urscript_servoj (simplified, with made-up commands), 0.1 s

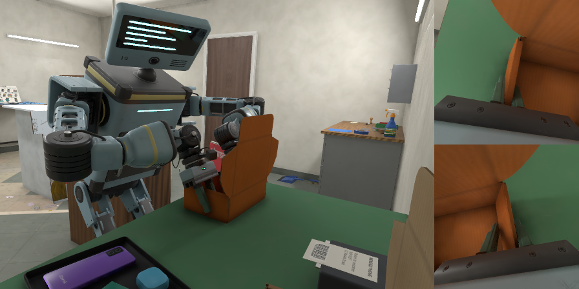R joints 101 34 -83 116 48 -88 79, 526 -113 30, 49 2 -87, 3 -100 0, 33. L joints 119 31 -105 115 -124 76 -87, 523 105 22, 49 1 -87, 2 -100 0, 9. Torso joints 403. Base. Camera 961 -710 358, -57 80 -20, 81 59 4
right: servoj([1.7650, 0.6007, -1.4559, 2.0281, 0.8444, -1.5283, 1.3710])
right: rq_move(178)
left: servoj([2.0800, 0.5355, -1.8372, 2.0113, -2.1711, 1.3275, -1.5141])
left: rq_move(233)
set_torso([0.403])
set_base([0.000, 0.000, 0.0000])

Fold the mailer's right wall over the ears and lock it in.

right: servoj([1.7652, 0.6232, -1.4538, 2.0401, 0.8381, -1.5211, 1.3602])
right: rq_move(255)
left: servoj([2.0736, 0.5346, -1.8448, 2.0137, -2.1945, 1.3266, -1.5024])
left: rq_move(236)
set_base([0.000, 0.000, -0.0004])
